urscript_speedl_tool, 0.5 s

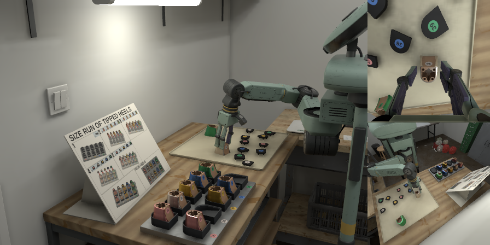R 165 545 1515, -14 98 13, -67 0 -74, 54. Base. Camera 1451, -1 29 96, 100 2 0

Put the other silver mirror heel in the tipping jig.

speedl(in_tool([-0.001, 0.000, 0.011, 0.00, 0.00, 0.00]), a=5)
rq_move(195)
set_base([0.000, 0.000, 0.000])
